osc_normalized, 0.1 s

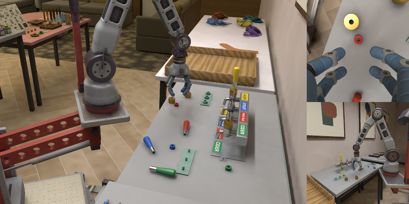R 675 -20 88, 1 -1 -100, 99 -12 1, 38, tips 18 -27 147, 18 27 147, -18 27 147, -18 -28 147. Base. Camera 130 -1254 700, 29 85 -45, 95 -31 2

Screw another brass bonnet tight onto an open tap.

[-0.008, 0.105, -0.054, 0.004, 0.001, 0.125, 0.38, 0.000, 0.000, 0.000, 0.000, 0.000, 0.000, 0.000, 0.000, 0.000, 0.000, 0.000, 0.000, 0.000, 0.000, 0.000]
